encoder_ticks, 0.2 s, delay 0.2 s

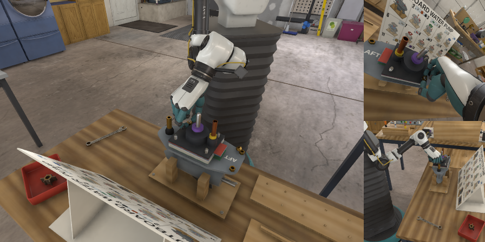R joints 11 3 103 -28 -93 52, 444 -335 194, 0 0 -100, 51 -86 0, 7, tips 17 30 106, 19 62 108, 6 43 72, -10 40 64, -21 39 57. Torso joints 450. Base. Camera 891 -458 562, -77 18 -61, 21 98 1
2172,2086,3225,1728,986,2645,7,17,30,106,19,62,108,6,43,72,-10,40,64,-21,39,57,450,0,0,2048

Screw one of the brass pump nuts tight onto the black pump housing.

2125,2144,3295,1870,1050,2490,0,17,34,105,18,55,106,6,43,74,-10,40,66,-21,39,59,450,0,0,2048
